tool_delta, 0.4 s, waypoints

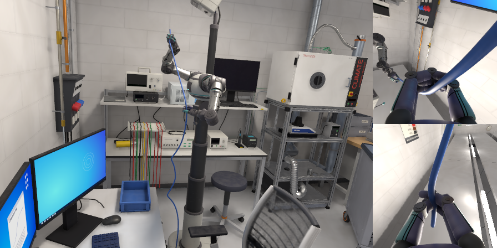R -104 -104 1553, -13 -35 -93, 99 0 -14, 0, tips 0 15 85, 8 -16 88, -8 -15 88. L -3 257 1265, -83 -9 55, -55 17 -82, 0, tips 0 -15 73, 8 9 73, -8 9 73. Camera 1756, 2 26 97, 100 -8 0

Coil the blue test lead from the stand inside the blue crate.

R500500500500500500500t500513487i500488489m500487487 L500500500500500500500t500496497i500505491m500506491
